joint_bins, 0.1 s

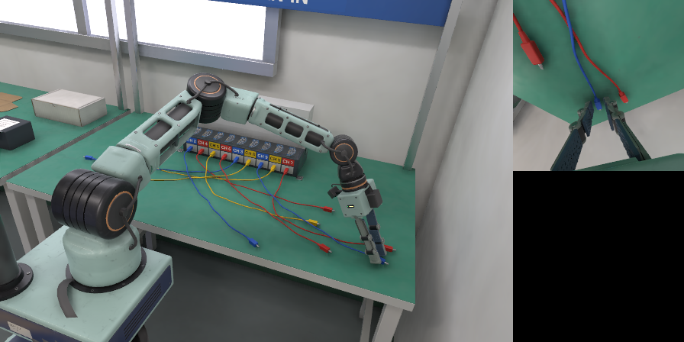R joints 2 73 -72 88 56 46 30, 402 -511 26, -14 -48 -87, 96 -29 0, 26. Torso joints 291. Base. Camera -407 -434 674, 82 26 -50, 34 -94 6

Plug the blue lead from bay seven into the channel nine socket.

128 128 128 128 128 128 128 0 128 128 128 128
